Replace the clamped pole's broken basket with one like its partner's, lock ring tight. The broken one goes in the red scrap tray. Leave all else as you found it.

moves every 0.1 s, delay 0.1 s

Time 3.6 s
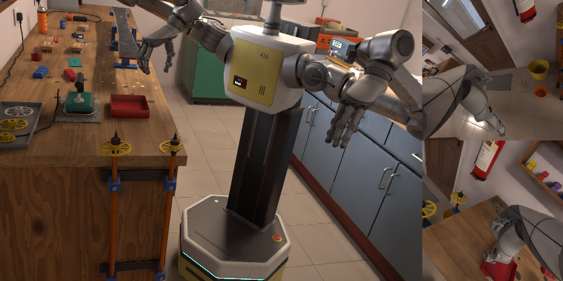C527 R467595563500600499413500450061t512513634i525589635m506591635r489591631e428543637 L596587455500600500564500577104t509510633i525388635m506387635r489387631e678589503

R473509551501511500500
R475509547501510500500t500499500
R478508542501508500500
R484506531501506501500
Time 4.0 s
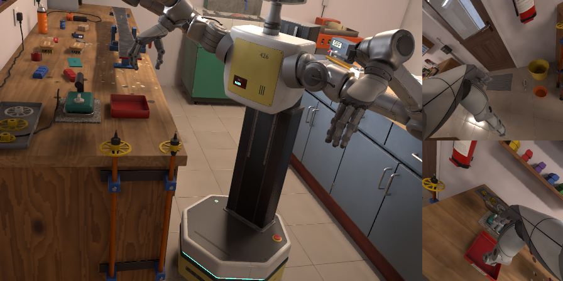C527 R458598579501600499408500462063t512511634i525590635m506591635r489591631e427546655 L596587455500600500564500577104t509510633i525388635m506387635r489387631e678589503

R490503520501504501500
R496501509
R499500504500501500500
hold
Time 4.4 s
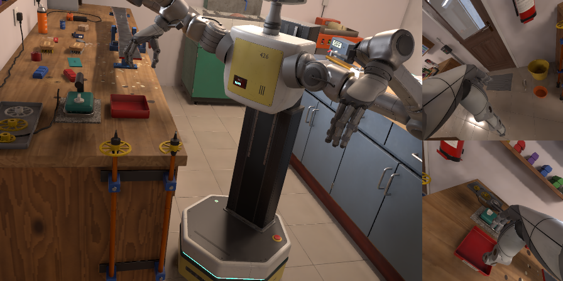C527 R454600586500600500406500466063t512511634i525590635m506591635r489591631e429547667 L595587455500600500564500577104t509510633i525388635m506387635r489387631e678588503

hold
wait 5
L500499501
L498499500499501501500
L494498497497503502500
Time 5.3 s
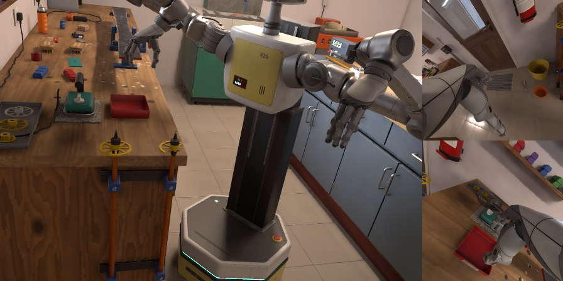C527 R454600586500600500406500466063t512511634i525590635m506591635r489591631e430547667 L595587455500600500564500577104t509510633i525388635m506387635r489387631e678588503

L488498495495505503500
L483497492492506504500
L477496490490508506500
L473495488487511507500e495505496
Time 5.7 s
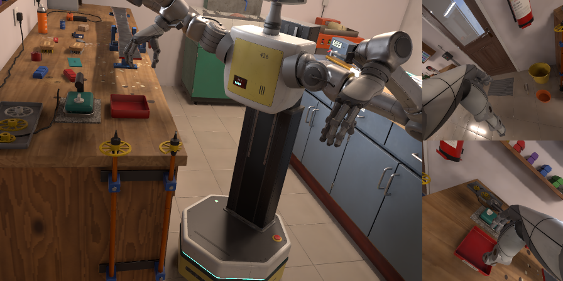C527 R454600586500600500406500466063t512511634i525590635m506591635r489591631e429547667 L591586452496600494569507572104t509510633i525388635m506387635r489387631e677589501

L468493486484513507500
L464491486481514508500
L459488488478516509500e488511491
R500499501 L455485491475518510500e487510491
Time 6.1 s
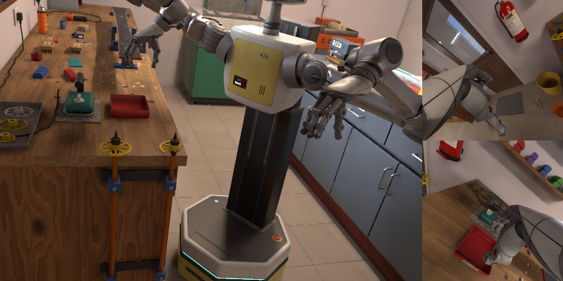C527 R454600586500600500406500466063t512511634i525590635m506591635r489591631e430547667 L575583444483594471580530553104t509510633i525388635m506387635r489387631e672592498

L452481495472519510500e487509491
L448478500468521510500e483512489
L445476508465523510500e482513488
L444474516461524511500e481512488
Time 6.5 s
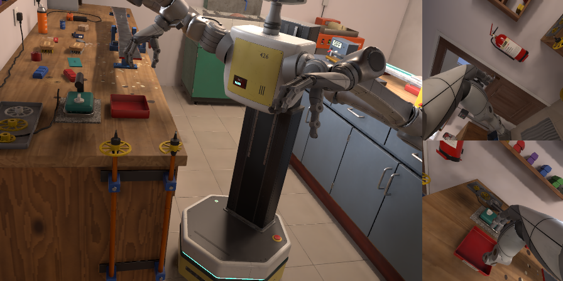C527 R454600586500600500406500466063t512511634i525590635m506591635r489591631e430547667 L557576441465577447584551518104t509510633i525388635m506387635r489387631e668594495

L444473524455524510500e478511487
L443473532445524508500e473509485
L445477535435521503500
L451485530429514499500
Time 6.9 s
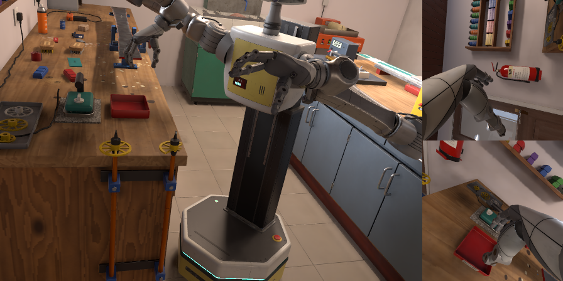C527 R454600586500600500406500466063t512511634i525590635m506591635r489591631e430547667 L533564447438531428575550457104t509510633i525388635m506387635r489387631e660597489

L459491521426506495500
L464496515425500493500
L467497514424497493500
L467496520423497493500
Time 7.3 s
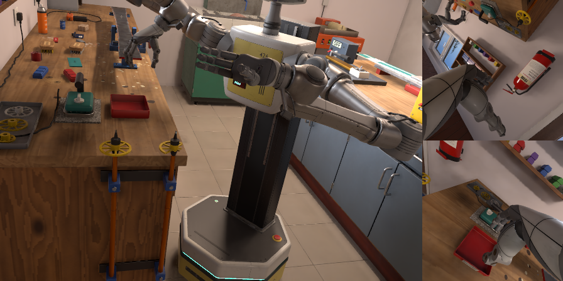C527 R453600586500600500406500466063t512511634i525590635m506591635r489591631e430547667 L514557456429465438570479432104t509510633i525388635m506387635r489387631e649595483

L467495531421500495500
L466495548418505497500
L466499564416512499500e467474488
L469505577416518500500
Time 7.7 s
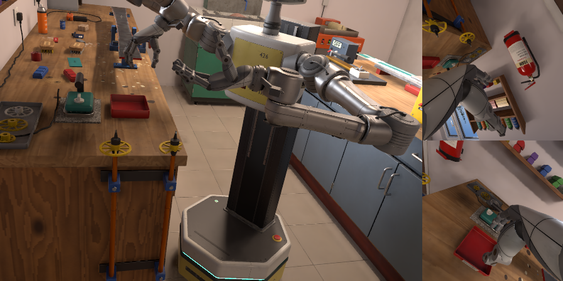C527 R454600586500600500406500466063t512511634i525590635m506591635r489591631e430547667 L500554471425434500566425492104t509510633i525388635m506387635r489387631e638589477

L475515581418523501500
L483527574422526500500
L490537559426527499500e464462497
L496543542430527498500e469461499
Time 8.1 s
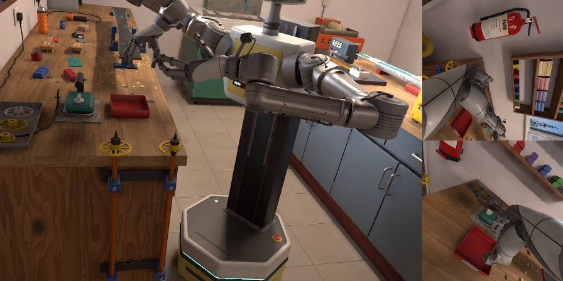C527 R453600586500600500406500466063t512511634i525590635m506591635r489591631e430547667 L489562505437484576573452549104t509510633i525388635m506387635r489387631e624577474

L500543524435526497500e469462502
L503541507441523495500e473465504
L504536493446521494500e476468505
L505529485452519493500e479470506
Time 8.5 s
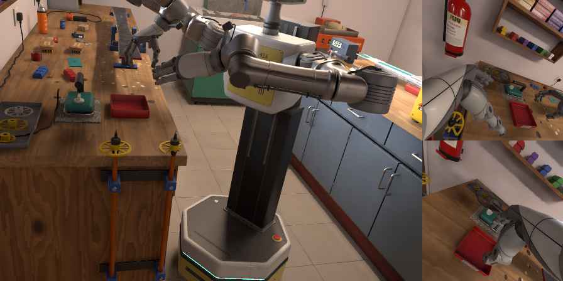C527 R453600586500600500406500466063t512511634i525590635m506591635r489591631e430547667 L489584516468561572589494544104t509510633i525388635m506387635r489387631e613562474

L506521479457517493500e482472507
L506515477463514493500e485476507
L506509477470511493500e487481506
L505504479476509494500e490485505
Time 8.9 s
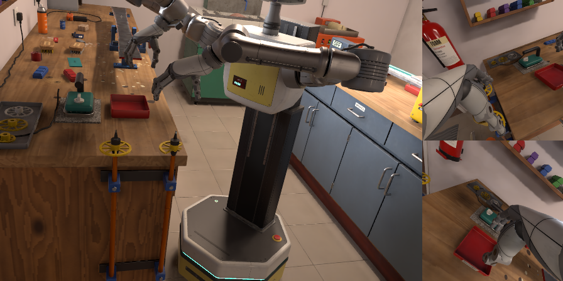C527 R453600586500600500406500466063t512511634i525590635m506591635r489591631e430547667 L492595506490596528598504521104t509510633i525388635m506387635r489387631e606551476

L504501483482507495500e492487505
L503500489488504496500e494492503
L502499495494502498500e495495502
Le497499500
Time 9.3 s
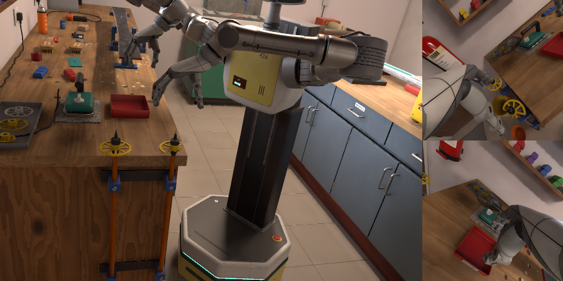C527 R453600586500600500406500466063t512511634i525590635m506591635r489591631e430547667 L494597497500600502599500510104t509510633i525388635m506387635r489387631e603545478

hold
L502500501
hold
L501502501t500497501i500503501m500503500r500503500
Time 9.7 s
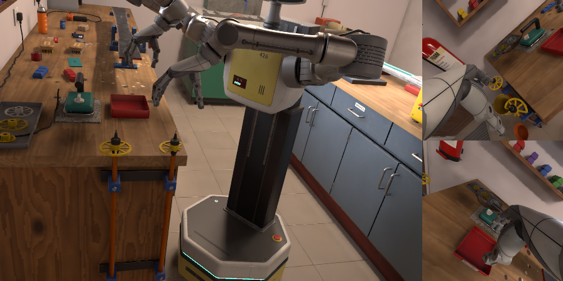C527 R453600586500600500406500466063t512511634i525590635m506591635r489591631e430547667 L494597497500600500600500510104t509510633i525388635m506387635r489387631e603545478

L501506501499500500500t501494501i500507501m500507500r500507500
L502514501t501491500i500509500m500510500r500509500
L502523500t502490500i500510499m500510500r500510500
L502527500t502491499i500509499m500510500r500510500
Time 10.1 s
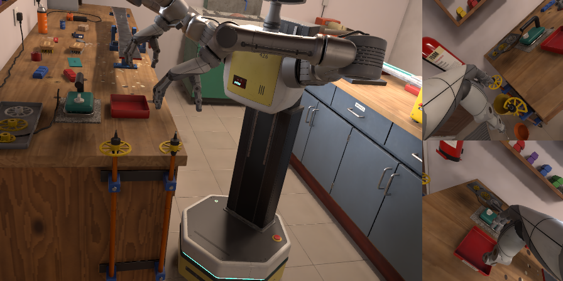C527 R453600586500600500406500466063t512511634i525590635m506591635r489591631e430547667 L494600497500600499600500509092t510503634i525395636m506394635r489394631e603545478

L502522500t502491500i500509500m500510500r500511500
L502514500t501495500m500505500r500505500
L501509501500499501500t501495500i500505500m500505500r500505500
L501505501t500491500i500505500m500502500
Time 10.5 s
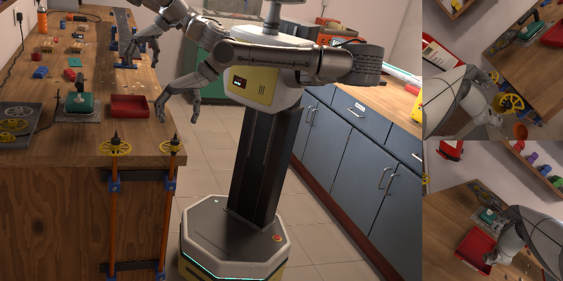C527 R453600586500600500406500466063t512511634i525590635m506591635r489591631e430547667 L494609497500600500600500510070t512492634i525407635m506406635r489406631e602549476

L501503500t500499500i500501500m500501500r500501500
Lt500500501m500501500r500501500
Lt500502500i500499500
hold
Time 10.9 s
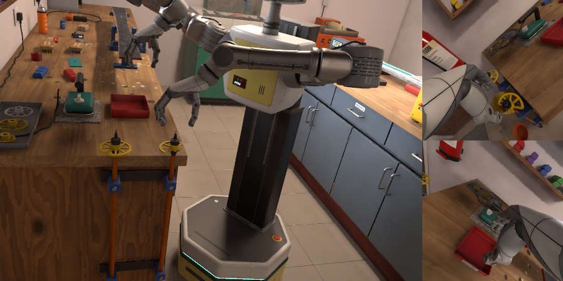C527 R453600586500600500406500466063t512511634i525590635m506591635r489591631e430547667 L494611497500600500599500510064t512489634i525409635m506409635r489409631e602550476

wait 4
L503498501
hold
hold
hold
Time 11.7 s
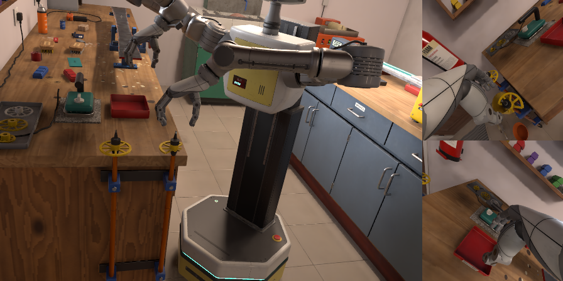C527 R453600586500600500406500466063t512511634i525590635m506591635r489591631e430547667 L494611497500600500599501510064t512489634i525409635m506409635r489409631e603550476

L501504501t500498500i500502500m500501500r500501500
L501510502t501495500i500505500m500505500r500505500
L501518503t501492500i500508500m500508500r500508500
L501524503t502490500i500510500m500510500r500510500
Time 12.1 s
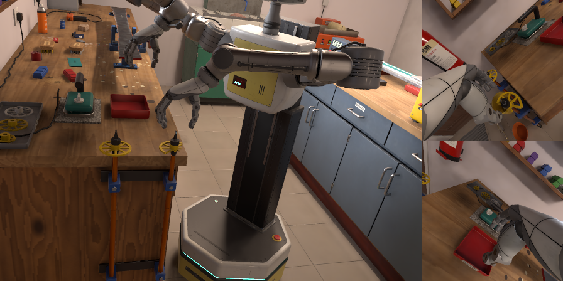C527 R453600586500600500406500466063t512511634i525590635m506591635r489591631e430547667 L494613497500600500599500510057t513486634i525413635m506412635r489412631e602551476

L501528503t502489500i500511500m500511500r500511500e493511498
L501527502t502490500i500511500m500511500r500511500e494510498
L501521501t501491500i500511500m500511500r500511500
L501514500500500500500t501491500i500505500m500505500r500505500
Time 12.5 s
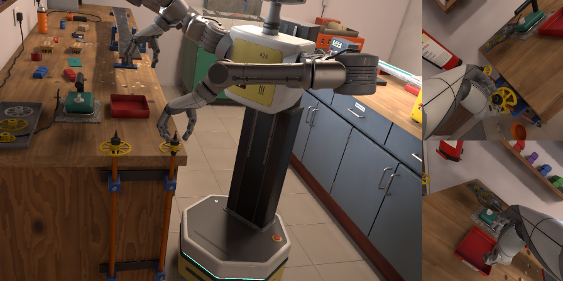C527 R453600586500600500406500466063t512511634i525590635m506591635r489591631e430547667 L494625498500600500599500510031t515473634i525426635m506426635r489426631e601555475

L501506500t501493500i500502500m500505500r500505500
Lt500497501i500500499m500501500r500504500
Lt500501500i500502500r500504500
Lt501484495i499512497m500505498r500504500
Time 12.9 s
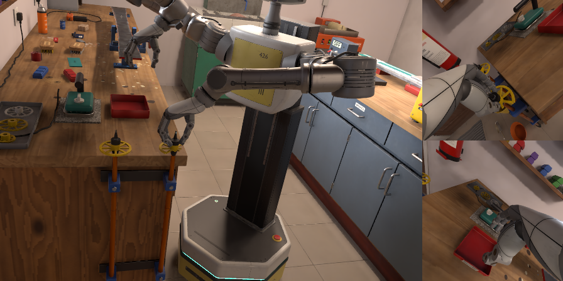C527 R453600586500600500406500466063t512511634i525590635m506591635r489591631e430547667 L494627498500600500599500510022t516467635i525429635m506430636r489433631e600556475

Lt503469486i498520493m500510495r500502500
L501500501500498500500t504464483i497523491m500512495
L501499501500487500500t503468485i497521492m500510496
L501499501500474500500t503468486i497522492m499511496r500502500
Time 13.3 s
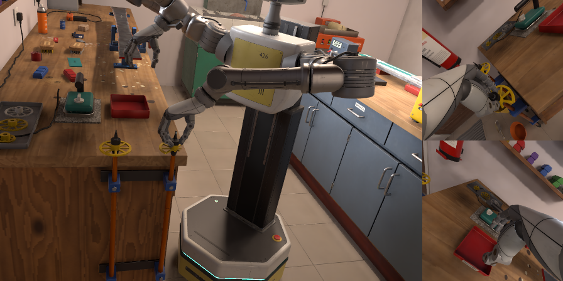C527 R453600586500600500406500466063t512511634i525590635m506591635r489591631e430547667 L494628498500600500599500513017t516464633i525431635m507432635r489435631e600556475

L501499502500460500500t503470487i497521492
L500499501500450500500t502473488i497520493m500510496
L500499501499445500500t502476490i497518494m500509497
L500499500499444499500t502477492i497517495m500508498e445491518
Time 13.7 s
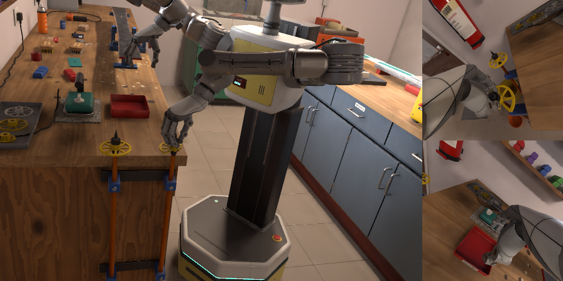C527 R453600586500600500406500466063t512511634i525590635m506591635r489591631e430547667 L494627498499600501575500566017t516465633i526431635m506432635r489437631e591550477

L500499500499444499500t502478492i497515495m500507498
L500499500499444499500t502479493m500506498
L501500499500444499500t501481493i498512496m500505498
L501500499500444499500t501482494i499511496m500504498e456504522
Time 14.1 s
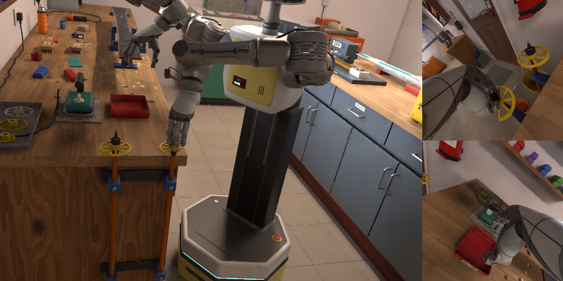C527 R453600587500600500406500466063t512511634i525590635m506591635r489591631e430547667 L494627498499600500506500600018t516466634i525432635m506433635r489437631e570548484

L502500500500444499500t501483495i499510497e458490529
L502500500499444499500t502479493i499511497e462484532
L502499499500444499500t502476491i498512496m500505498e468491527
L502499499500445500500t502476492i498513496e475500520
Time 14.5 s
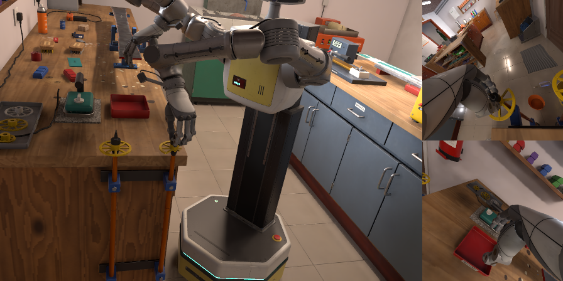C527 R453600587500600500406500466063t512511634i525590635m506591635r489591631e430547667 L494627498500600499434500575018t516467634i526432635m506433635r489437631e554546494

L502500498500444500500t502476491e481509512
L502499498501444500500t502475491e487513506
L502499498501445500500t502476492
L503499498501445501500t502477492
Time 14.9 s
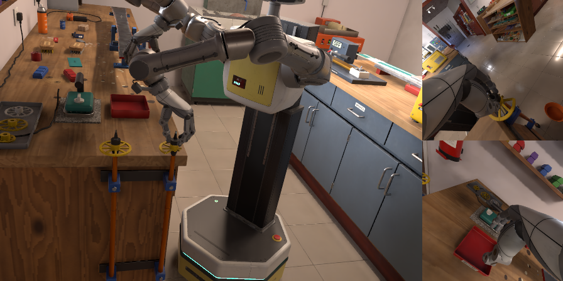C527 R453600587500600500406500466063t512511634i525590635m506591635r489591631e430547667 L493627498500600499400500506018t516466634i526432635m507433635r489437631e546547499

L503500498501444501500t502478493i498512496m500504499
L504500498501444501500t502479493i498511496e518515480
L504499499501444501500t502480493
L504500499501444501500t502480494
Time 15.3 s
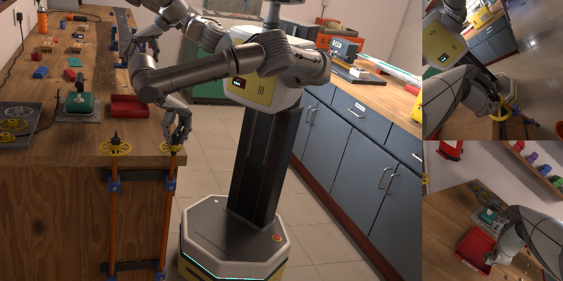C527 R453600586500600500406500466063t512511634i525590635m506591635r489591631e430547667 L493627498500600499425499434018t516467634i525433635m507433635r489437631e551554493

L504500499501443501500t502481494i498510497
L504499499501443501500t502479493
L504499499501444501500t502479493
L504500500501444501500t502479493i499511496
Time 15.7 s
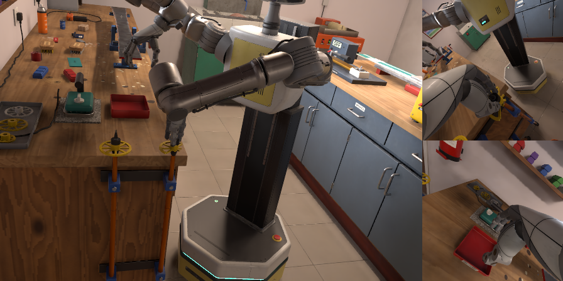C527 R453600586500600500406500466063t512511634i525590635m506591635r489591631e430547667 L494627498501600498494498400018t516467634i525432635m506433635r489437631e567554484

L504500500501444502500t502479493i499512496
L504499500501445502500t502479493
L504499501501453502500t502478492m500505498
L503499501501463501500t502479493i498513496
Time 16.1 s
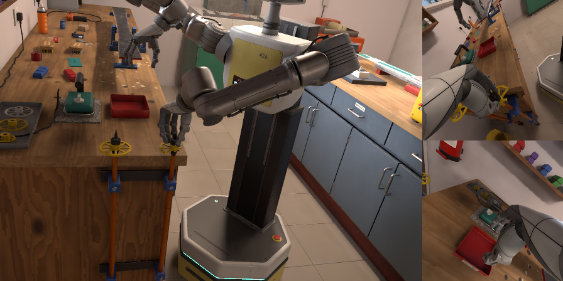C527 R453600586500600500406500466063t512511634i525590635m506591635r489591631e430547667 L494627497501600499566499424018t516466634i526431635m507432635r489437631e586548479

L503499501501479501500t502479493
L503499501500492501500t502479493m500506498
Lt502480493
Lt502480493
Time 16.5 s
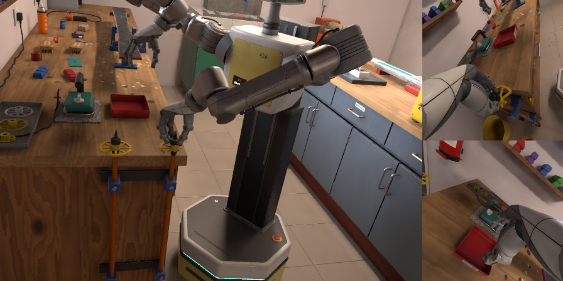C527 R453600586500600500406500466063t512511634i525590635m506591635r489591631e430547667 L494627497500600500583500444018t516465634i526431636m507431635r489437631e592542480

Lt501485495i498511497m500505498
L502500501500501500500t500495499i499504499m500502500
L502500501500503500500t500501500i500499500m500499500
L502500501500514500500r500499500
L502500501500526500500i500499500m500499500r500498500
L501500500500540500500t500501500m500499500r500498500
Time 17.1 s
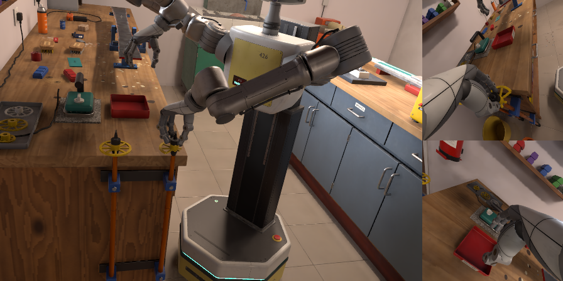C527 R453600586500600500406500466063t512511634i525590635m506591635r489591631e430547667 L494627498500600499575500434022t516467634i526429636m506430636r489437631e590546479

L501500500500550500500t500503500i500497500m500497500r500496500
L501500500500555500500t499507500i500494500m500494500r500492500
L501499500500556499500t499507500m500493499r500488500e446516515
L500499501500556499500t499505500m500496499r500490500
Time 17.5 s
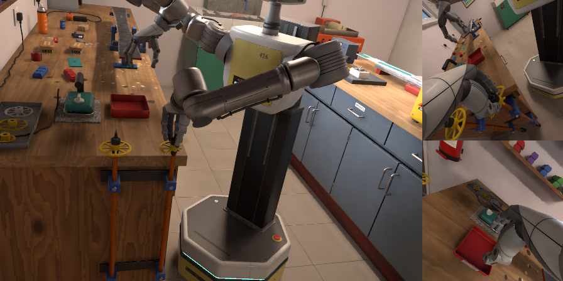C527 R453600586500600500406500466063t512511634i525590635m506591635r489591631e430547667 L494627497499600500525500403028t515470634i526426636m506426636r489432631e579553479

L500499501499555499500
L500499501499555499500i499500499m500501500
L500498501499555499500t500501500
L500499501499556499500e463494528
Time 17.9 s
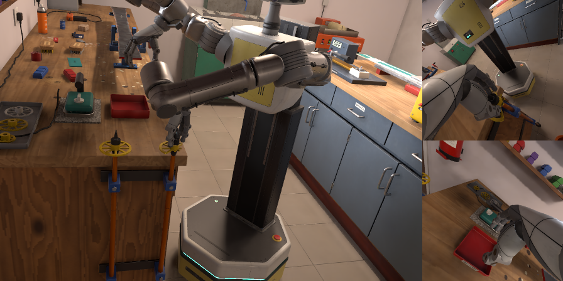C527 R453600586500600500406500466063t512511634i525590635m506591635r489591631e430547667 L494627497499600500449500414036t514475634i525423636m506422635r489422631e559557487

L500499501499556500500
L500498501498556500500
L501499500498556500500
L502499500499555500500
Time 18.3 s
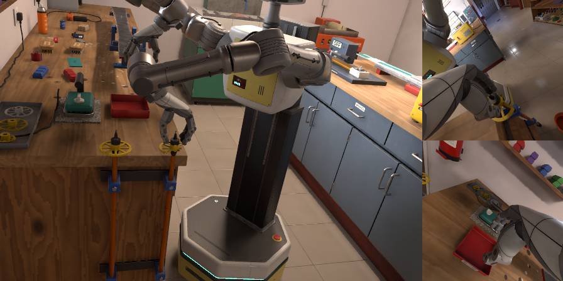C527 R453600586500600500406500466063t512511634i525590635m506591635r489591631e430547667 L494627498499600501403500476036t514476634i525423635m506423635r489422631e548552496

L501499500499555500500e500474511
L501498501499556500500
L501498501499556500500
L501498501499555501500
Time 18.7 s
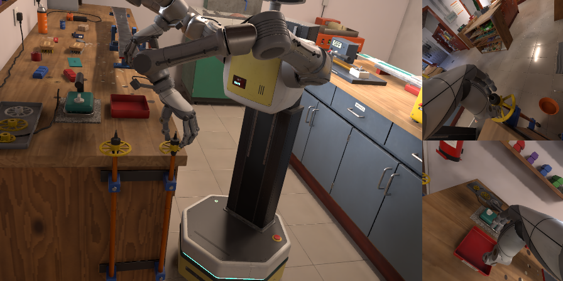C527 R453600586500600500406500466063t512511634i525590635m506591635r489591631e430546667 L494627498500600500415500552036t514476634i525423635m506423635r489422631e548542500

L502499500500555501500
L502499500500555500500e529481490
L502499501500555500500
L502498501500555500500
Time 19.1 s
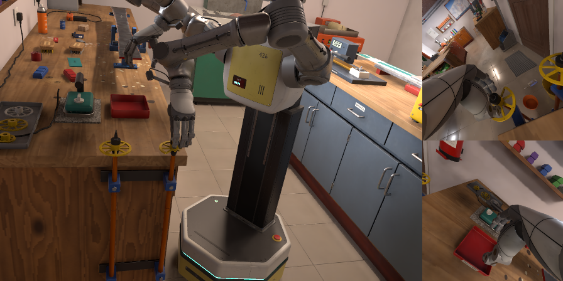C527 R453600586500600500406500466063t512511634i525590635m506591635r489591631e430547667 L494627498500600500477500597037t514476634i525423635m506423635r489422631e558533497

L502498501500555501500
L502499500500555501500e547501477
L503500500501555501500
L503500500501552500500
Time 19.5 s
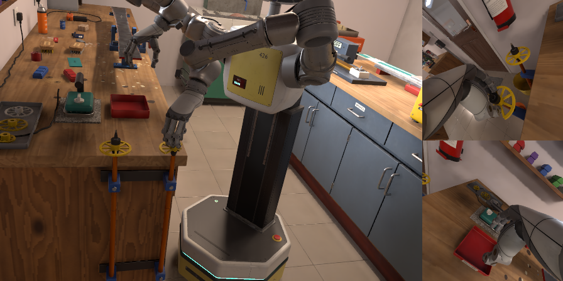C527 R453600586500600500406500466063t512511634i525590635m506591635r489591631e430547667 L494627498501600499553500585037t514476634i525423635m506423635r489422631e575531490

L503499500501549500500
L502499499501543501500
L501499498502536502500
L500499498502522502500
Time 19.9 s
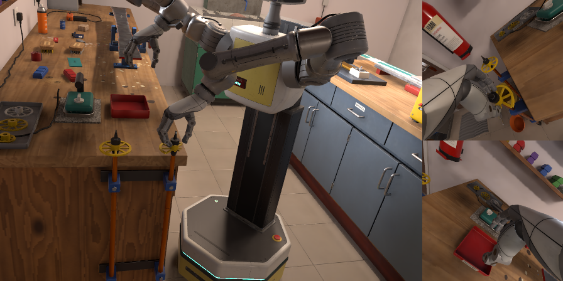C527 R453600586500600500406500466063t512511634i525590635m506591635r489591631e430547667 L494627498501600498595499530037t514476634i525423635m506423635r489422631e592536483

L500499498502509501500
L501499500
hold
L501499501i500499500r500501500
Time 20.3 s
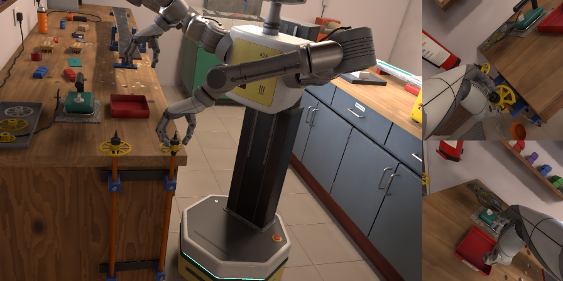C527 R453600586500600500406500466063t512511634i525590635m506591635r489591631e430547667 L494627498500600500599500510037t514476634i525423635m506423635r489422631e596542480

L501499501500500500500t501497500i500503500m500504500r500504500
L500499501t501493500i500506500m500507500r500508500
Lt502491500i500509500r500505500
Lt500497500i500503500m500505500r500505500
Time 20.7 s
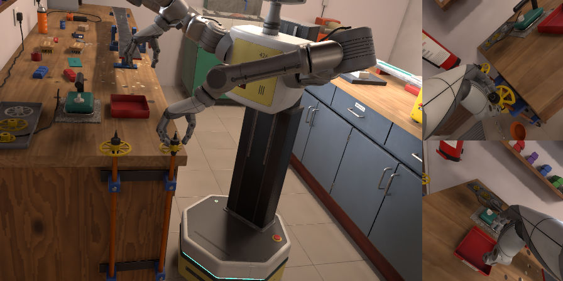C527 R453600586500600500406500466063t512511634i525590635m506591635r489591631e430547667 L494627498500600500599500510027t515471634i525427635m506428635r489428631e596542480

Lt500497500i500504500m500504500r500504500
Lt501491498i499505499m500502499r500505500
Lt503474491i498514496m500507497
Lt503469487i498516494m500508496
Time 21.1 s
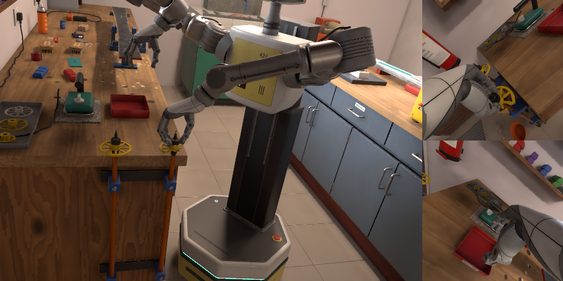C527 R453600586500600500406500466063t512511634i525590635m506591635r489591631e430547667 L494627498500600500599500510021t516468634i525431635m506431635r489432631e596542480

L501499501500491500500t502473490i499515495e492488506
L501499501500479500500t502475491i499516495m500509497r500502500
L501499502500467500500t502477491i498515495e479482512
L500499502500457500500t502477491
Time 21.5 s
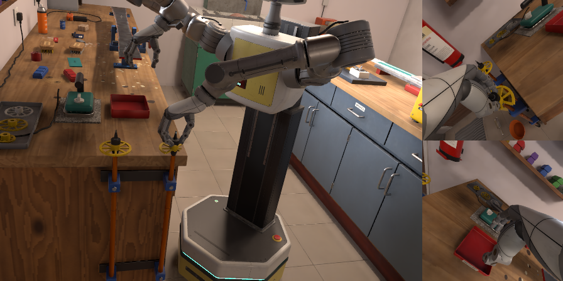C527 R454600586500600500406500466063t512511634i525590635m506591635r489591631e430547667 L494627498500600500597500523018t516465633i526432635m507431635r489435631e593537482

L500499501499449500500t502477491
L500499500499446500500t502476491
L500499500499445500500t502475491
L501499500499444499500t502476491i498514495
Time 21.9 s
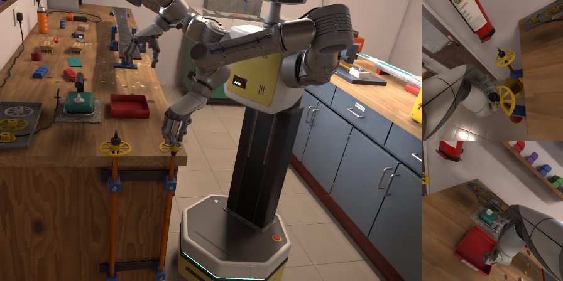C527 R453600586500600500406500466063t512511634i525590635m506591635r489591631e430547667 L494627498499600501562500579018t516466633i525432635m507431635r489436631e579532488

L501499500499444499500t502478492i498513496m499508497
L501499500500444499500t501479492i498512496m499507497
L502499500500444499500t501480493e460511520
L502499499500444499500t501480494i499511497m500507498
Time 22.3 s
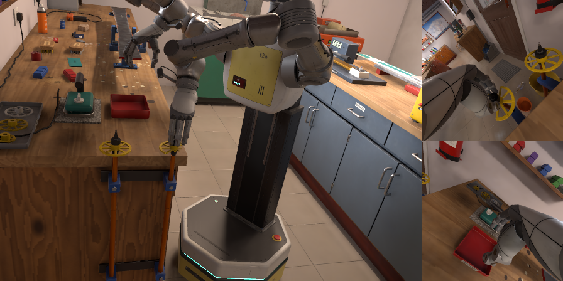C527 R453600586500600500406500466063t512511634i525590635m506591635r489591631e430547667 L493627498499600500488500599018t516466634i525432635m506431635r489436631e561534495

L502499500500444499500t501479493i499511496m500506498e471518513
L502499500501444500500t501479493
L502499500501445500500t501480493
L503499500500445500500t501481494i498510497
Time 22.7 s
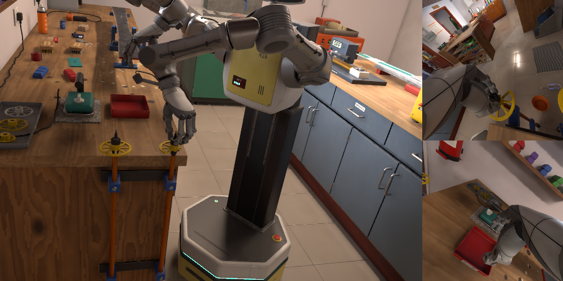C527 R453600586500600500406500466063t512511634i525590635m506591635r489591631e430547667 L493627498499600500421500561018t516467634i525432635m506431635r489436631e549541500

L503499500500444500500t501480493
L503499500501444500500t501479493i499511497
L503499500501445500500t501479493e507522487
L503499501501445501500t501479493
